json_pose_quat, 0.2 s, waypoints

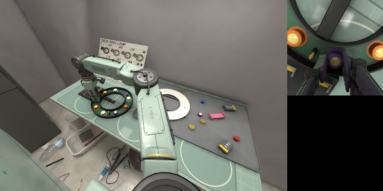R 534 551 31, 0 0 -100, -88 -48 0, 24. Base. Head 28 43. Camera 228 38 521, 64 35 -68, 47 -88 0
{"arm": {"position": [0.534, 0.551, 0.031], "rotation": [0.002, -0.861, 0.508, 0.001], "gripper": 0.024}, "base": [0.000, 0.000, 0.000], "head": [0.495, 0.750]}

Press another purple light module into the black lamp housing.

{"arm": {"position": [0.536, 0.551, 0.024], "rotation": [-0.001, -0.861, 0.509, 0.000], "gripper": 0.014}, "base": [-0.001, 0.000, 0.000]}
